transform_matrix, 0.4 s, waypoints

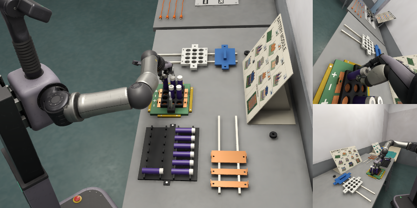R 569 -53 92, 2 1 -100, 94 35 2, 9, tips 13 25 105, 13 55 105, 6 38 53, -8 36 47. Base. Camera -195 -1310 1263, 36 65 -67, 82 -56 -9
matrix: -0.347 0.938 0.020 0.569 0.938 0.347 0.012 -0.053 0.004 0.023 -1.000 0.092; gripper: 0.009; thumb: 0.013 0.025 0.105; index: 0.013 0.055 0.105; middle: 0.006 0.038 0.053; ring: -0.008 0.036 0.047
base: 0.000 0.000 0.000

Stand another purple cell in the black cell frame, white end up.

matrix: -0.346 0.938 0.022 0.569 0.938 0.346 0.012 -0.053 0.004 0.025 -1.000 0.078; gripper: 0.000; thumb: 0.014 0.036 0.102; index: 0.014 0.045 0.102; ring: -0.008 0.036 0.048
